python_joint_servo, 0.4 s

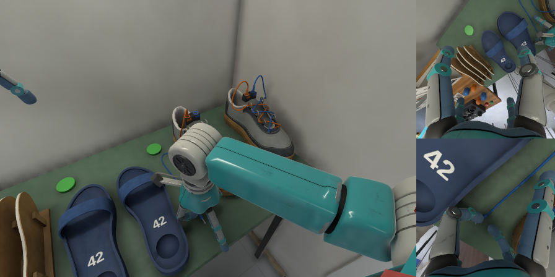R joints 2 0 -22 85 1 -87 116, 324 -158 14, 0 0 -100, -5 -100 0, 16, tips 0 -14 111, 96 0 108, 0 15 111, -96 0 109. L joints 74 30 -69 84 -101 89 -23, 479 88 312, 0 0 -100, 0 -100 0, 126, tips 0 73 123, 73 0 123, 0 -73 123, -73 0 123. Torso joints 665. Base. Head -36 44. Camera 142 -48 463, 58 -42 -70, -59 -81 0
right.servo_j([0.039, -0.008, -0.385, 1.480, 0.009, -1.516, 2.020])
right.gripper.move(0.016)
right.move_thumb(0.000, -0.014, 0.111)
right.move_index(0.096, 0.000, 0.108)
right.move_middle(0.000, 0.015, 0.111)
right.move_ring(-0.096, 0.000, 0.109)
left.servo_j([1.286, 0.524, -1.203, 1.473, -1.767, 1.557, -0.401])
left.gripper.move(0.126)
left.move_thumb(0.000, 0.073, 0.123)
left.move_index(0.073, 0.000, 0.123)
left.move_middle(0.000, -0.073, 0.123)
left.move_ring(-0.073, 0.000, 0.123)
torso.move(0.665)
base.move(0.000, 0.000, 0.000)
head.move(-0.629, 0.775)

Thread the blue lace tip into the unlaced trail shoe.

right.servo_j([0.054, -0.014, -0.377, 1.408, 0.010, -1.459, 2.016])
right.move_index(0.096, 0.000, 0.109)
left.servo_j([1.286, 0.524, -1.203, 1.472, -1.767, 1.557, -0.402])
